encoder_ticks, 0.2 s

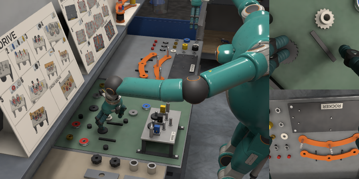R joints 81 92 -38 126 -63 105 150, 321 -296 253, 0 0 -100, -1 100 0, 126, tips 0 -75 146, 12 74 147, -12 74 147. L joints 75 68 -69 67 -72 66 -120, 591 353 33, 18 -32 -93, -65 -74 13, 76, tips 0 47 146, 12 -46 147, -12 -46 146. Torso joints 473. Base. Camera 216 1522 919, 20 -83 -52, -97 -23 0
2973,3097,1619,3482,1328,3247,3753,126,0,-75,146,12,74,147,-12,74,147,2906,2824,1263,2810,1234,2797,682,76,0,47,146,12,-46,147,-12,-46,146,473,0,0,2048

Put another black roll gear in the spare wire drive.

2974,3098,1620,3483,1329,3248,3754,126,0,-75,146,12,74,147,-12,74,147,2894,2852,1265,2862,1233,2783,702,76,0,47,145,12,-45,146,-12,-46,146,473,0,0,2048
